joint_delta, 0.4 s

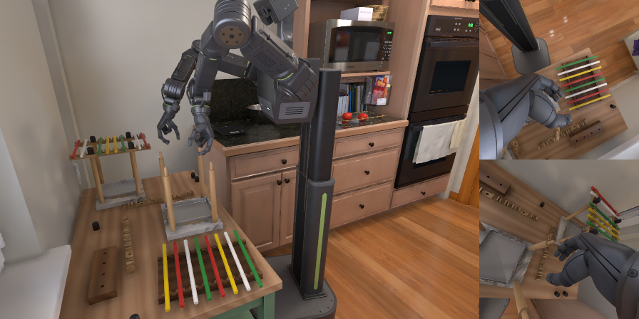R joints 113 11 -124 93 94 -66 85, 508 -20 317, -35 -6 -93, 93 -16 -34, 34, tips 13 16 105, 20 63 105, 5 63 105, -8 34 55, -18 33 50. L joints 129 28 -138 126 99 -70 -70, 417 213 346, 57 55 -61, 65 14 74, 35, tips 13 -15 104, 20 -63 105, 5 -63 105, -8 -34 56, -18 -33 50. Torso joints 840. Base. Camera 416 1066 614, -16 -92 -35, -98 17 -2

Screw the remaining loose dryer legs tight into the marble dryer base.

R492572527580460595168501t500500500i500500500m500500500r500500500l500500500 L492489487453503497859499t500500500i500500500m500500500r500500499l500500500 B500500500
